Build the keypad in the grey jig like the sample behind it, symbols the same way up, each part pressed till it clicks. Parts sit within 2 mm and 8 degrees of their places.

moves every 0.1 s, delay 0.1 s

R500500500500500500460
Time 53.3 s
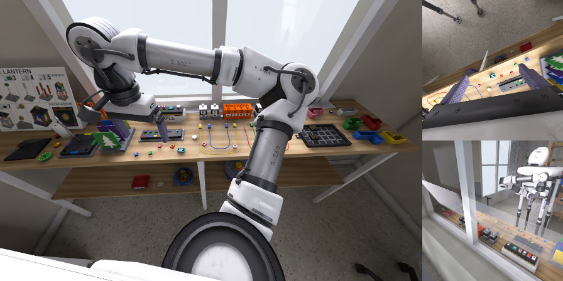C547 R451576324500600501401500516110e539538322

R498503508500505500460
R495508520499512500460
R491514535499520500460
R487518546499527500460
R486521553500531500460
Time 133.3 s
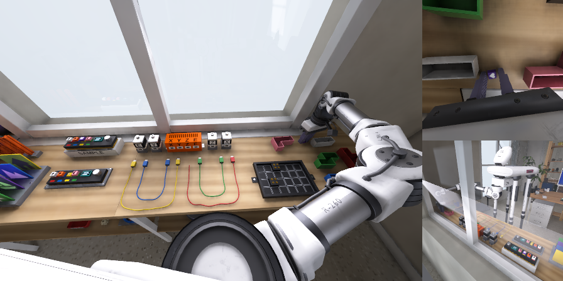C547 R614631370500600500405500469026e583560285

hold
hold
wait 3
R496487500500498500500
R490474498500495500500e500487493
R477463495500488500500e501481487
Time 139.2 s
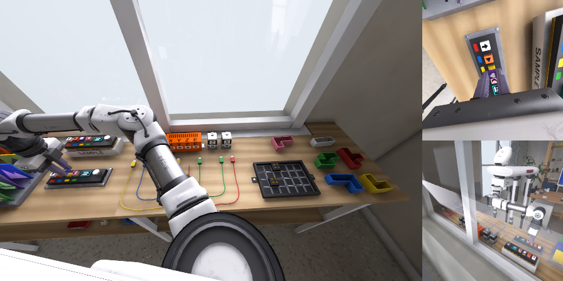C547 R361620321500600500495500600017e452564324

R497510499
R498510499
R499507500
R500505500
R500506500
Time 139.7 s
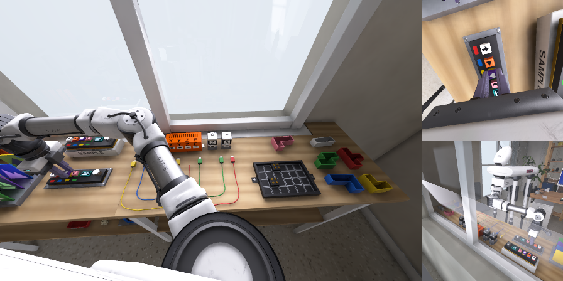C547 R360624321500600500495500600017e451566324

R500509500
R500513500
R500514500
hold
hold
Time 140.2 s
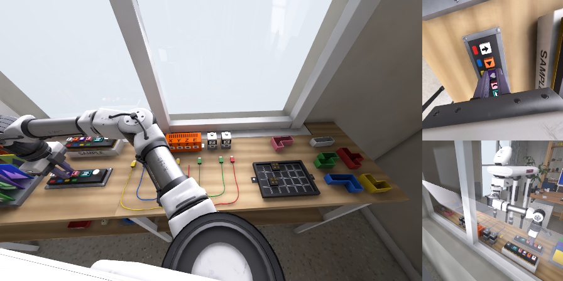C547 R360624321500600501495499600017e451567324

R499506501
R499501501499499500512
R499500501
hold
R500499500
R500497500
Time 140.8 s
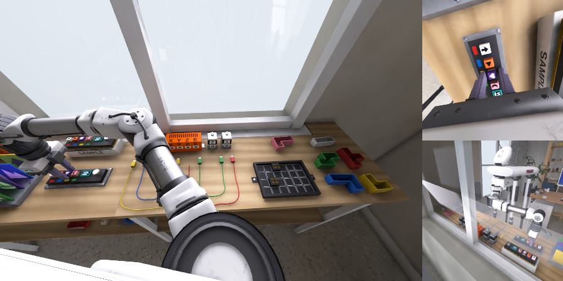C547 R360624321500600500494500600029e451566324

R500487501
R500475503500500500505
R500461505
R500453507
R500453506
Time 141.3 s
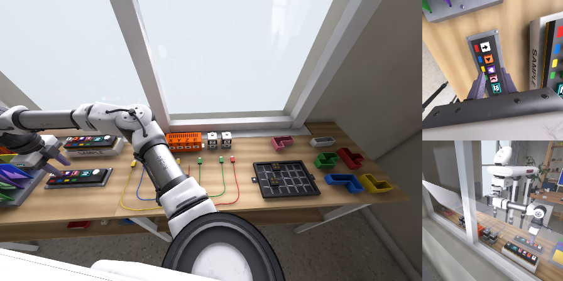C547 R360615322500600500494500600034e451562323

R500459505
R500470504
R500480503
R500491502
hold
